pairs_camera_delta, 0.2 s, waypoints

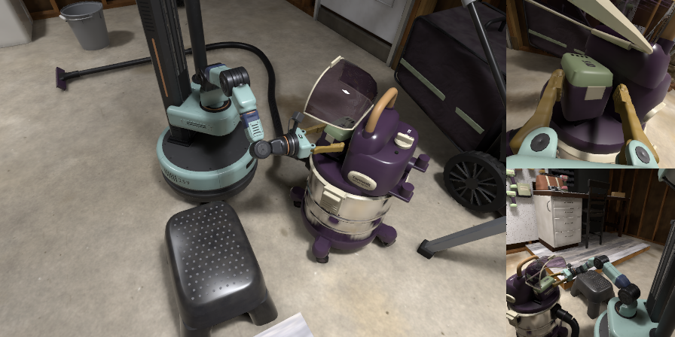R 231 -93 893, 95 -19 26, 32 70 -64, 80. Camera 1038, -1 -68 -73

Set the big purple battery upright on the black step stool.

position x=-11 y=+3 z=-4 rotation rx=+0.0 ry=+1.4 rz=+1.5 grip=-20
